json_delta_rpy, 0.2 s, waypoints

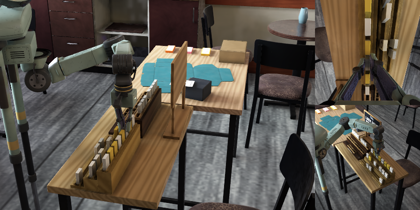R 558 -386 129, 0 0 -100, -91 40 0, 11. Base. Camera 438 -1716 852, 16 89 -43, 98 -18 0

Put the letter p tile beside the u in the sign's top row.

{"arm": {"position": {"x": 0.0, "y": 0.0, "z": 12.0}, "rotation": {"roll": 0.1, "pitch": 0.2, "yaw": 0.4}, "grip": 0.08}}
